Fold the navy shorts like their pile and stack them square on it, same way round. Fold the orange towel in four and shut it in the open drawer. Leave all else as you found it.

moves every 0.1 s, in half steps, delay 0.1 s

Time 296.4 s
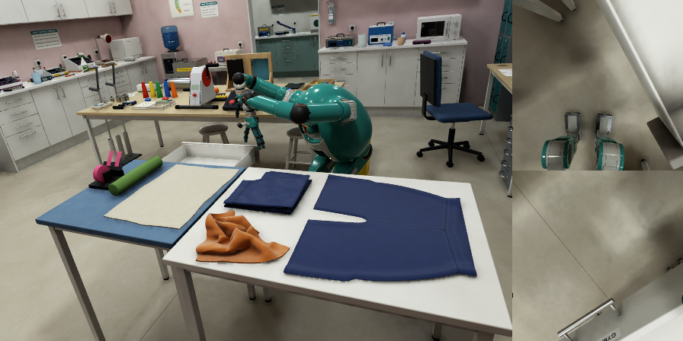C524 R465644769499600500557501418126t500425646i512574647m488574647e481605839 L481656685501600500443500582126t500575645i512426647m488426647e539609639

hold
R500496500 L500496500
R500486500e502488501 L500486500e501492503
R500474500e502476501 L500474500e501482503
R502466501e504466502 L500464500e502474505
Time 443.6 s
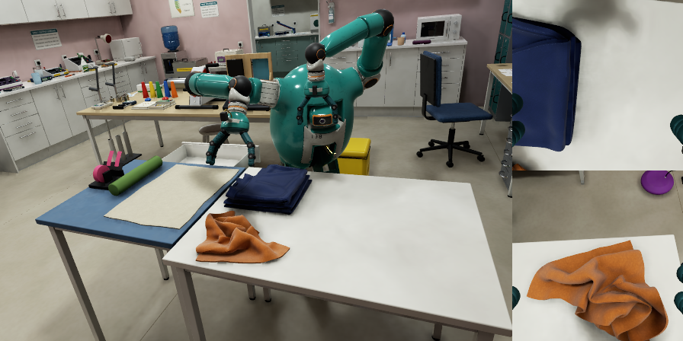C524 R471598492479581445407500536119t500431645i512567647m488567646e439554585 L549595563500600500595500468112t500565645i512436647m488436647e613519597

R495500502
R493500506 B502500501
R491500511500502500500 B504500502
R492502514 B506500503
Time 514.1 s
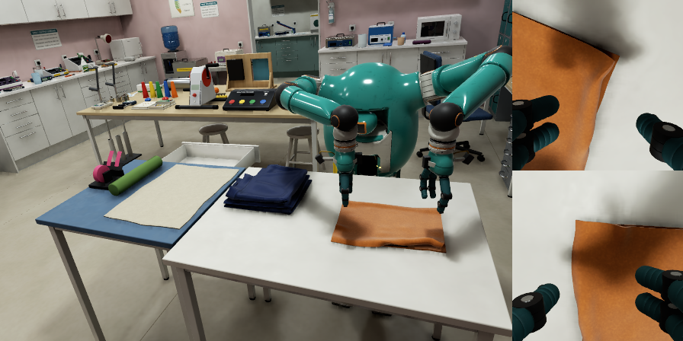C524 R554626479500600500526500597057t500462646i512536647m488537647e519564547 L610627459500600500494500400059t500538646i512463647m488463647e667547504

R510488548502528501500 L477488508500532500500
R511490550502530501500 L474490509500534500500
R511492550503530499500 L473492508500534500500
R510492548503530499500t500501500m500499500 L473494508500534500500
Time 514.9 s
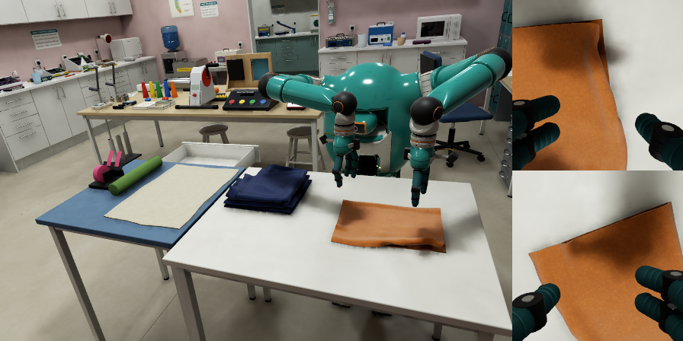C524 R558623500500600499565501576057t500463646i512536647m488536647e507556555 L598623463500600500446500416057t500538646i512464647m488463647e659548503

R509500534502530501500 L469498511500536500500
R510500533502530501500 L467498512500536500500
R510498528500530500500e496480509 L468498512500534500500
R510498526500530500500e497482507 L466500514500534500500e475502502
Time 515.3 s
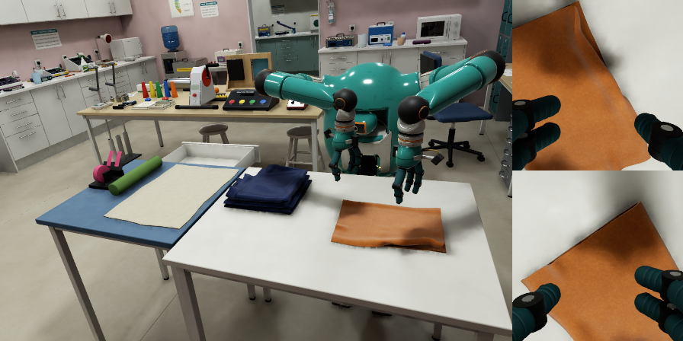C524 R561623508500600500581500558056t500463646i512536647m488536647e505553557 L591622465500600500425500434056t500537646i512464647m488464647e654550502

R509500524503532499500 L466500514500534500500e474498504
R508500521503532499500 L464498513497534501500
R508506521502530501500 L465506515500534500500
R511508520500530500500 L463508515500534500500
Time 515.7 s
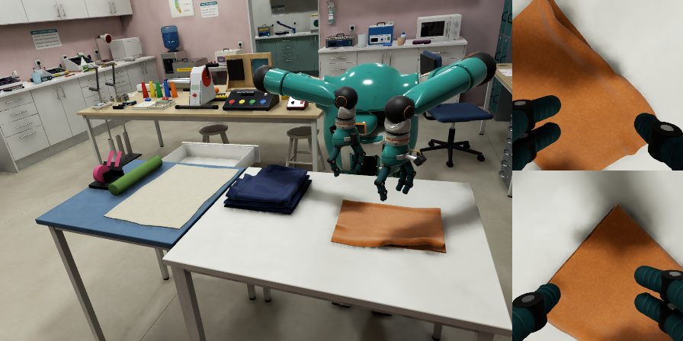C524 R563623513500600500593500537056t500463646i512536647m488536647e504551558 L583623468500600500410500456056t500537646i512464647m488464647e648551503

R510510517500532500500 L463510515500534500500
R510512517500532500500 L460512517500534500500
R511514516500530500500 L460514517500534500500
R511514516502530501500 L458516517500534500500
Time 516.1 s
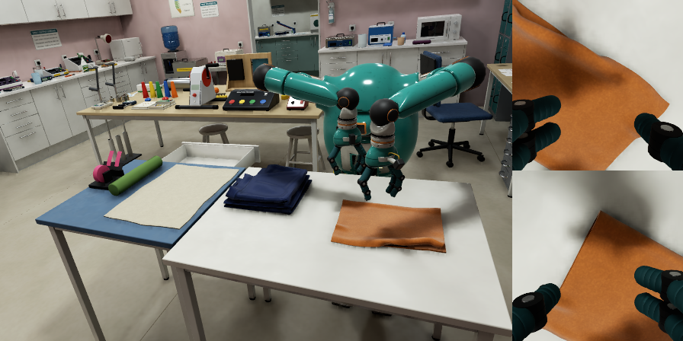C524 R565625517500600499599500514056t500463646i512536647m488536647e505550558 L575625472500600500402500481056t500537646i512464647m488464647e641554503

R512518514502532501500 L456518516500534500500
R510520511500532500500 L455520518499534502500
R510520511501532498500 L455520518499534502500
R509520508501530498500 L455522518500534500500
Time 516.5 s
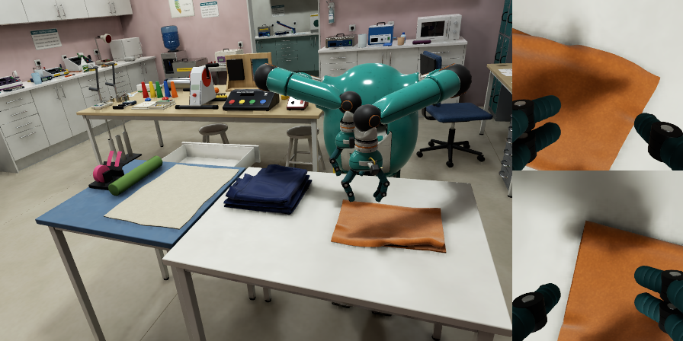C524 R567629520500600500599500490056t500463646i512536647m488536647e506551557 L565629476500600500400500507056t500537646i512464647m488464647e633558504

R511522505500528500500e514494493 L457522518500534500500
R511522505502526501500e534456497 L461520516500530500500
R511518505502520501500e555428500 L468516512499522502500
R506512501500516500500e559428506 L478512510499516502500
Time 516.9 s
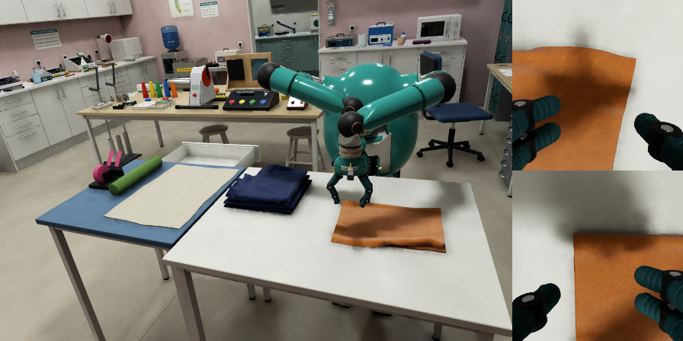C524 R569634521500600500595500469056t500463646i512536647m488536647e513543557 L556633479500600501405500531056t500537646i512464647m488464647e624563506

R501506498500510500500e537456505 L489510506500510500500
R499500497 L495502502
hold
L500500500
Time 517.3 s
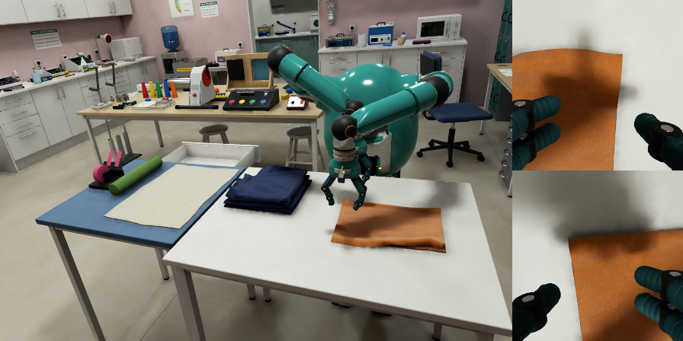C524 R570635521500600500593500464056t500463646i512536647m488536647e518537557 L554635480500600500407500536056t500537646i512464647m488464647e623564507

R503500499 L503502499
R511502496 L513502495
R523504492 L524504491498500499500
R534508486498500499500e531504483 L538510488
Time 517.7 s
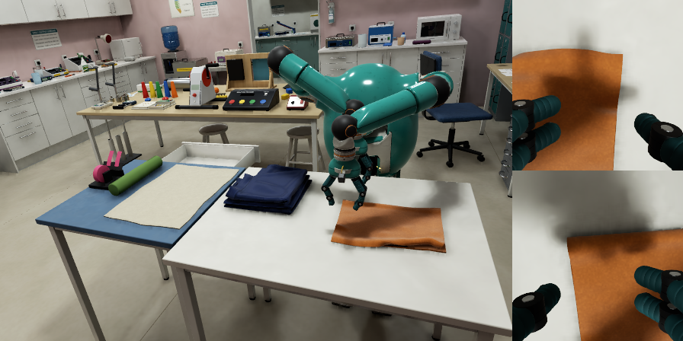C524 R571635520500600500593500464056t500463646i512536647m488536647e519537557 L555635480500600500407500536056t500537646i512464647m488464647e624564506

R542514483e544502480 L548514486
R546518480e549506478 L550518485
R547522481499500497500e551508478 L548522484501500498500
R545528482e548512479 L548530484
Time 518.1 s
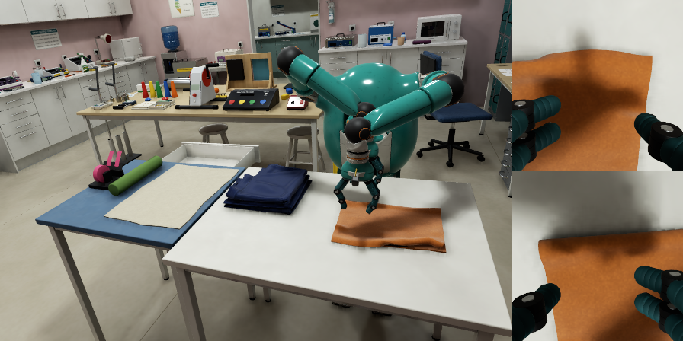C524 R581639517500600500593500464056t500463646i512536647m488536647e530539551 L566639477500600500407500536056t500537646i512464647m488464647e635563502

R540528483e547514481 L546526485498500499500
R539532486e543518482 L542530488
R537534485499500497500e538522484 L538534488499500497500
R532536486e538524484 L534536491
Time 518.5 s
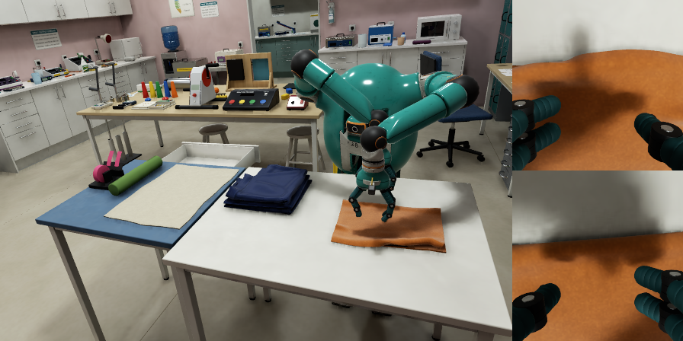C524 R590645513501600499593499464056t500463646i512536647m488536647e540543547 L575645474501600499407501536056t500537646i512464647m488464647e642565500

R529538489 L530540491
R526544491 L527546492
R522540490 L523538492e510510498
R514536493 L517536496e505512498
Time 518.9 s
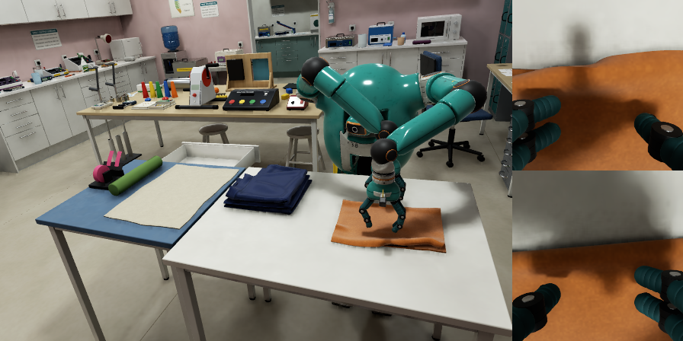C524 R596654511502600499593498464056t500463646i512536647m488536647e547550544 L582654472502600499407502536056t500537646i512464647m488464647e646568499

R508528497 L510528498
R504516500 L504516500
L501502498
L500500500
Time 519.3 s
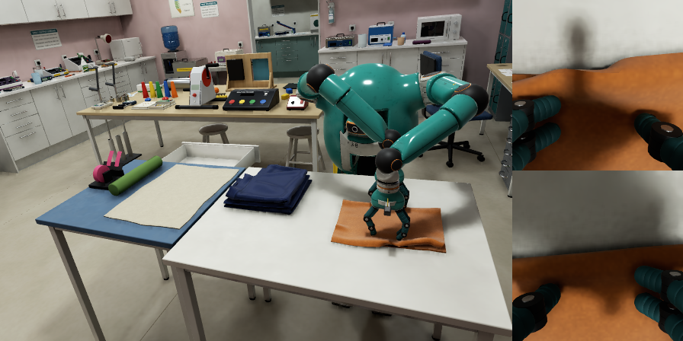C524 R598659510502600499593498464056t500463646i512536647m488536647e549553543 L584659471502600499407502536056t500537646i512464647m488464647e646570498

hold
R500500500500502500500
hold
R500502500 L500502500
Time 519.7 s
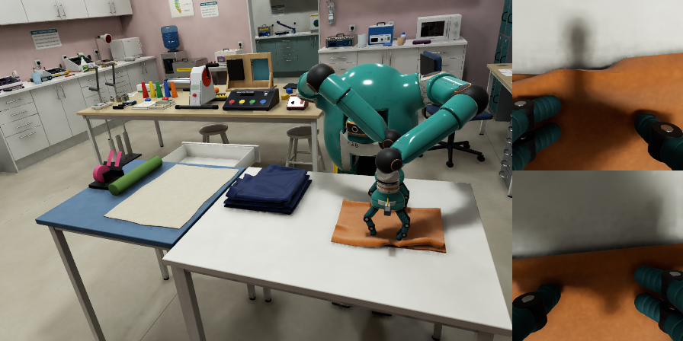C524 R598659510502600499593498463056t500463646i512536647m488536647e549553543 L584659471502600499407502536056t500537646i512464647m488464647e646570498

R500504500 L500504500
R500506500 L500506500
R502508501 L500508500
R502508501 L500508500
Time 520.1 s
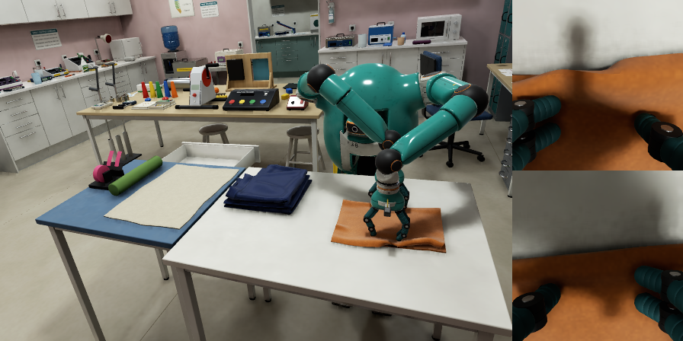C524 R598660510502600499593498463056t500463646i512536647m488536647e549553543 L584660471502600499407502536056t500537646i512464647m488464647e646571498

R500506500 L500508500
R500506500i500501500 L500508500
R500506500 Li500499500
Lt500501500
R500508500 L501506498
Rt500505500i500495500m500495500 Lt500495500i500505500m500505500
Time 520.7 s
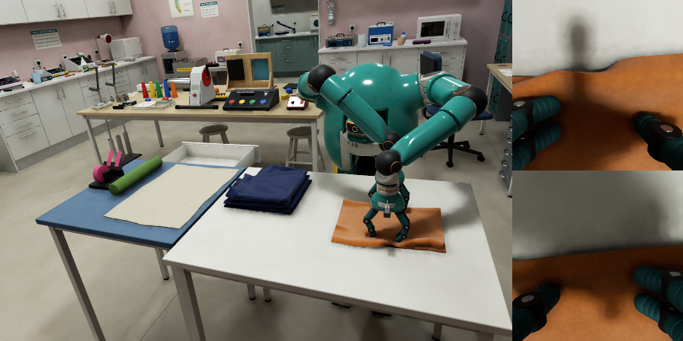C524 R598660510502600499593498463056t500463646i512535646m488536647e550554543 L584661471502600498407502536056t500537645i512464646m488464647e646572498

R500506500
Rm500495500 L500508500m500505500
Rt500505500i500495500m500495500 Lt500495500i500505500m500505500
Rt500505500i500495500m500495500 L502506501t500495500m500505500
Rt500505500i500495500m500495500 Lt500495500i500504500m500505500
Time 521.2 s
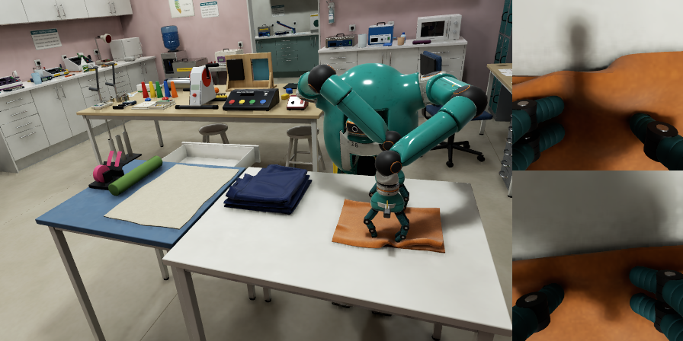C524 R598660510502600499593498463047t500467646i512531647m488531647e550554543 L584661471502600498407502536047t500532645i512468646m488468647e646572498

Rt500505500i500495500m500495500 Lt500495500i500504500m500505500
Rt500505500i500495500m500495500 Lt500495500i500504501m500505500
Rt500505500i500495500m500495500 Lt500495500i500504501m500505500
Rt500505500i500495500m500495500 Lt500495500i500504500m500505500
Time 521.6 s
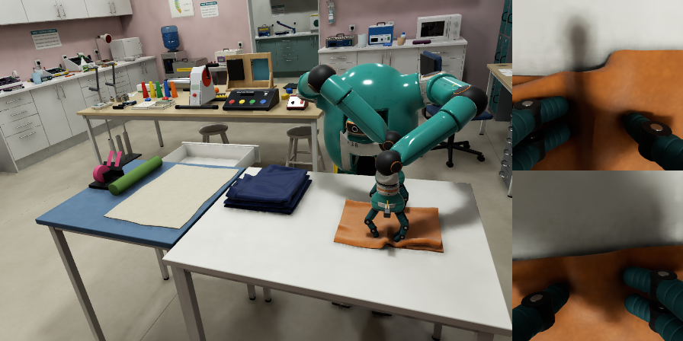C524 R598660510502600499593498463039t500471646i512526647m488527647e550554543 L584661471502600498407502536039t500527646i512471646m488472647e646572498

Rt500505500i500495500m500495500 Lt500495500i500505500m500505500
Rt500505500i500495500m500495500 Lt500495500i500505500m500505500
Rt500505500i500495500m500495500 L500508500t500495500i500505500m500505500
R497506501t500505500i500495500m500495500 Lt500495500i500505500m500506500
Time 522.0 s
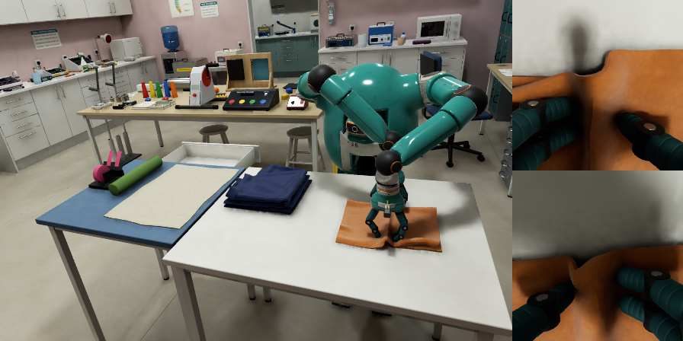C524 R598660510502600499593498463030t500475646i512522647m488523647e550554543 L584661471502600498407503536030t500522646i512475646m488477647e646572498

Rt500505500i500495500m500495500 Lt500495500i500505500m500506500
Rt500505500i500495500m500495500 Lt500495500m500506500
Rt500505500i500495500m500495500 Lt500495500i500504501m500506500
Rt500505500i500495500m500494500 Lt500494500i500504501m500506500
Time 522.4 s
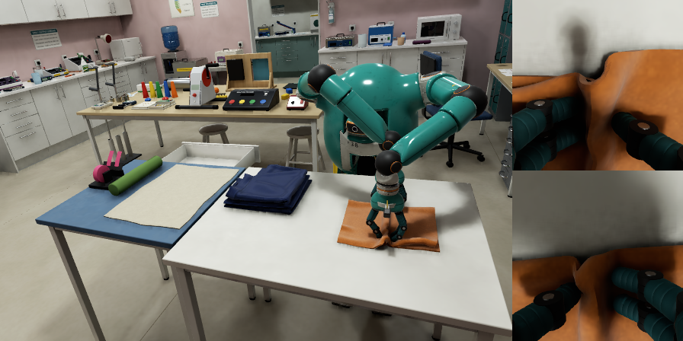C524 R598660510502600499593497463021t500480646i512517647m488518647e550554543 L584661471502600498407502536021t500518646i512479646m488481647e646572498

Rt500505500i500495500m500494500 Lt500494499i500505500m500507499
Rt500506500i500494500m500494500 L503506499t500494499i500506499m500507499
Rt500506500i500494500m500494500 Lt500493499i500506499m500507499
Rt500501499i500494499m500494499 L500508500i500505500m500507499
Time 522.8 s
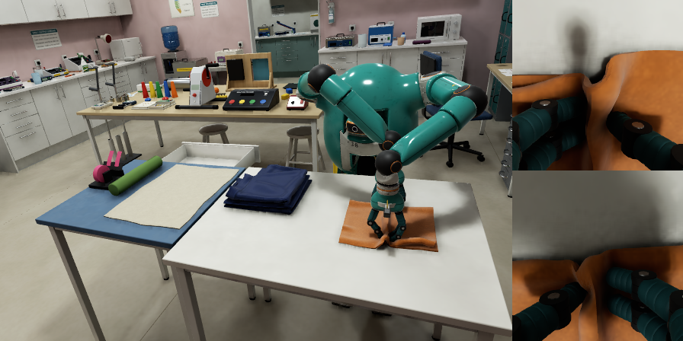C524 R598660510502600499593497463014t500482646i512514647m488514647e550553543 L584661471502600498407503536015t500515646i512482647m488485647e646572498

Ri500494499m500493499 Lt500499499i500505500m500507499
Ri500494499m500493499 Lt500500499i500505500m500502499
Ri500494500 Li500506500
Rt500501500m500494500
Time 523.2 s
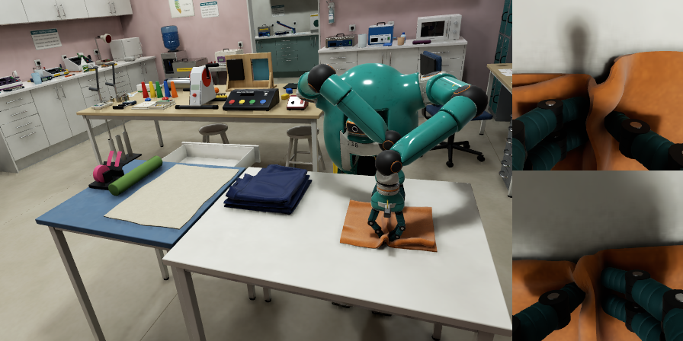C524 R598660510502600498593497463011t500481646i512509647m488509647e550553543 L584661471502600498407503536011t500515646i512486647m488488647e646572498

Ri500494500m500499500 L500506500i500501500
R497508501i500498499m500498499 Lt500486494i500510496m500511496
Rt500515494i500489495m500489495 Lt500474487i500519491m500520491
Rt500527486i500480489m500479489 L500508500t500467479i500526486m500526486
Rt500535479i500473484m500473484 Lt500469480
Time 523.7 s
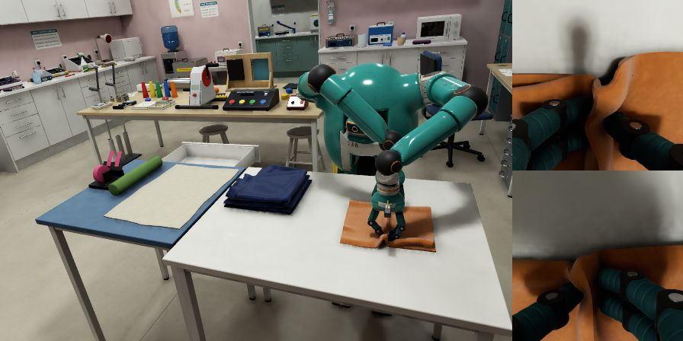C524 R598660510502600499593497463007t500482646i512506647m488506646e550554543 L584661471502600498407503536006t500512645i512489646m488490646e646572498

R499506502t500533481m500475486
Li500524488
R499506502i500475486 L500508500
R499508502
hold
hold
hold
R499508502
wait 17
L501508498
hold
hold
R499502502 L500502500
R499496502 L500496500
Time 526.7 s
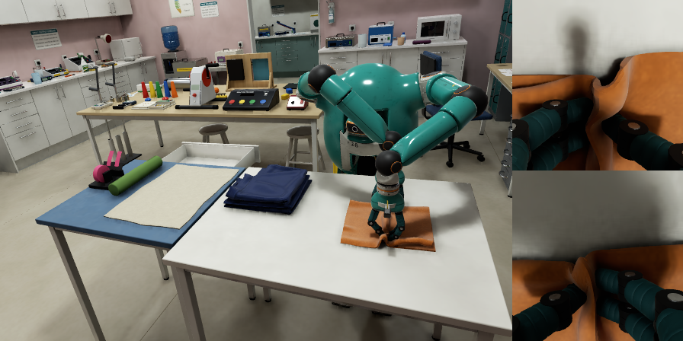C524 R598660510502600498593498463004t500484645i512504646m488505645e550553543 L584661471502600498407503537005t500511644i512489645m488490645e646572498

R497488501 L500488500502498501500
R499478502 L500478500
R500472500502498501500 L500472500
R500472500 L500472500
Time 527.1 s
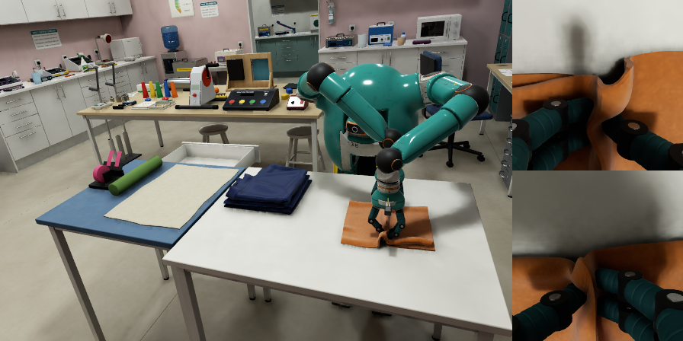C524 R598657510502600499593498464004t500484645i512504646m488504646e549551544 L584657471502600499407502536004t500511644i512490645m488490645e647569498

R500472500 L500472500501500503500
R500472500501500503500 L499470502
R500472500 L501470503502500501500
R501472498 L502472501
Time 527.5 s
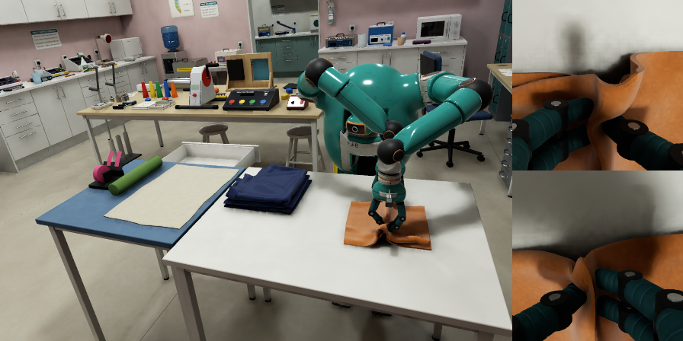C524 R598651510501600500593499464004t500484645i512504646m488504646e548548545 L584651472501600499407501536004t500511644i512490645m488490645e649566498

R498474499502500501500 L500474500
R498476499 L499476502502500501500
R500480500 L501482503
R500486500 L502486501
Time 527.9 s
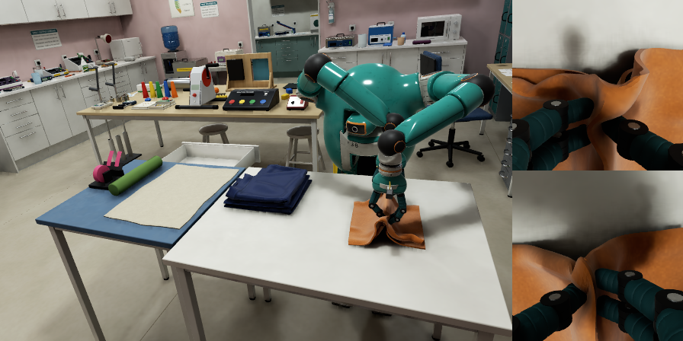C524 R598644509500600500593500464004t500484645i512504646m488504645e547544546 L584645472500600500407500536004t500511644i512490645m488490645e650563499

R500494500 Lm500524488
hold
hold
hold
R500492500 L500492500
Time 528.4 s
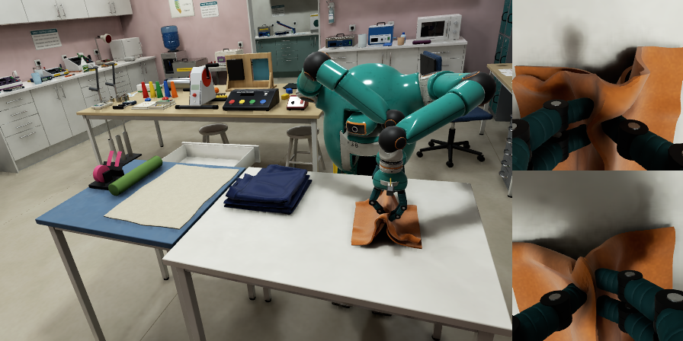C524 R598643510500600500593500464004t500484645i512504646m488504645e547544547 L584643472500600501407500536004t500511644i512490645m488490645e650563499

R500482500 L500482500
R500472500 L500472500
R500468500 L500468500
R500462500 L500462500
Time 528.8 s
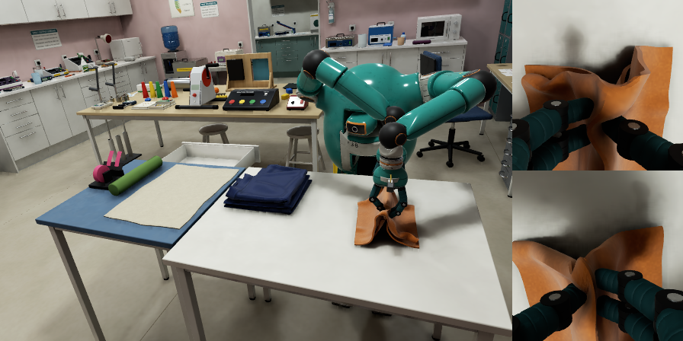C524 R598638509500600500593500464004t500484645i512504646m488504645e546541548 L584639472500600500407500536004t500511644i512490645m488490645e651560499

R500460500 L500460500
R500458500 L499458502
R500458500 L499458502e501476507
R500458500 L500458500e500472509
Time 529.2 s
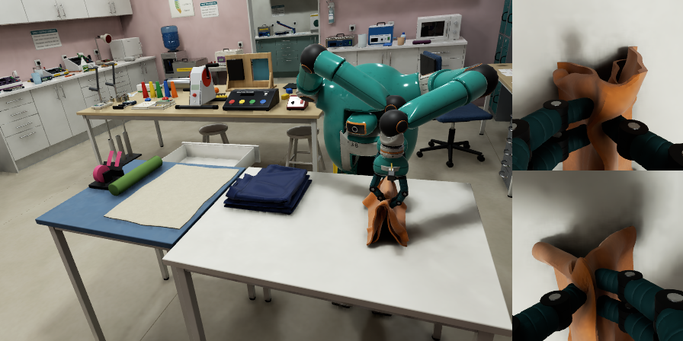C524 R598629510500600500593500464004t500484645i512504646m488504645e545536550 L584630472500600501407500536004t500511644i512490645m488490645e652555501

R500458500 L500458500
R500458500 L500458500
R500460500 L500458500499500502500
R502460501 L500460500
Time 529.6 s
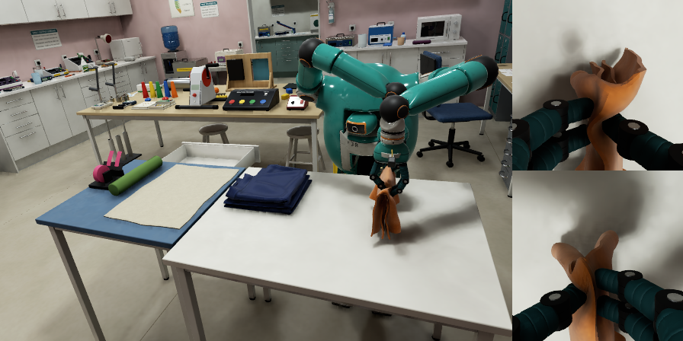C524 R598620510500600500593500464004t500484645i512504646m488504645e544532553 L584621472500600500407500536004t500511644i512490645m488490645e652551502

R502464501 L500464500
R500472500 L500472500
R498480499 L500480500
R500488500 L500490500
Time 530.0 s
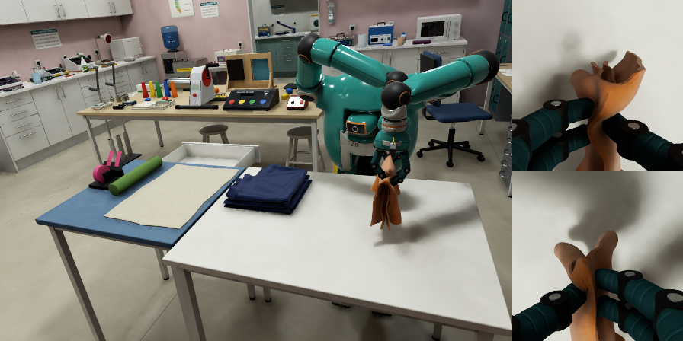C524 R598613510500600500593500464004t500484645i512504646m488504645e543530555 L584613472499600500407500536004t500511644i512490645m488490645e653548503

hold
hold
hold
hold
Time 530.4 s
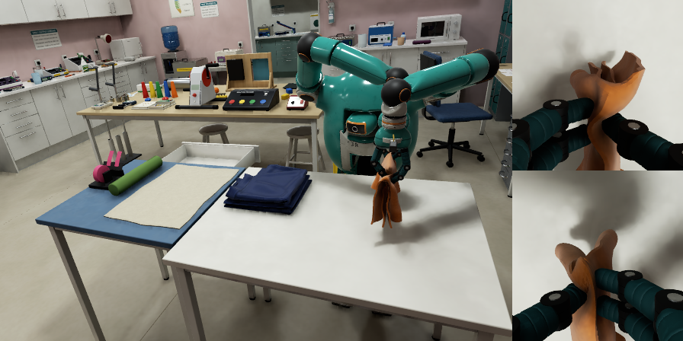C524 R598612510500600500593500464004t500484645i512504646m488504645e543529555 L584612472500600500407500536004t500511644i512490645m488490645e652548503

hold
hold
hold
hold
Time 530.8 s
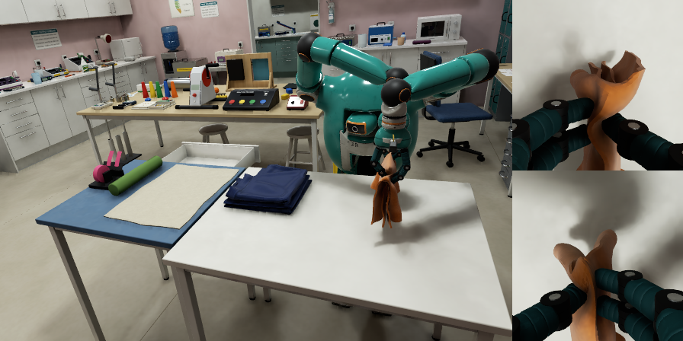C524 R598612510500600500593500464004t500484645i512504646m488504645e543529555 L584612472500600500407500536004t500511644i512490645m488490645e652548503

hold
hold
hold
hold
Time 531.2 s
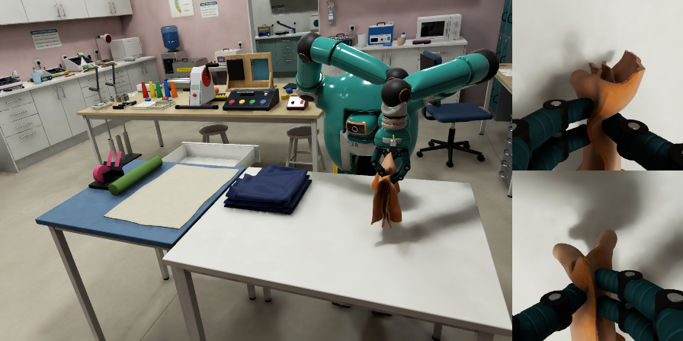C524 R598612510500600500593500464004t500484645i512504646m488504645e543529555 L584613472500600500407500536004t500511644i512490645m488490645e652548503

hold
hold
hold
hold
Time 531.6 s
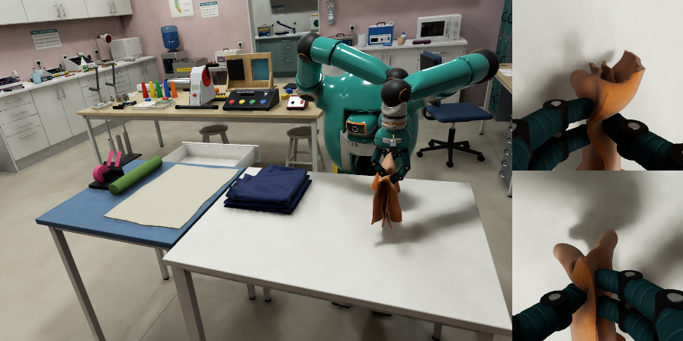C524 R598612510500600500593500464004t500484645i512504646m488504645e543529555 L584613472500600500407500536004t500511644i512490645m488490645e652548503

R495500507497494501500 L503498503500496500500
R488500512497488501500 L505498509500490500500
R483498519497482501500 L508496512497482501500
R479498524497476501500 L509496515497476501500
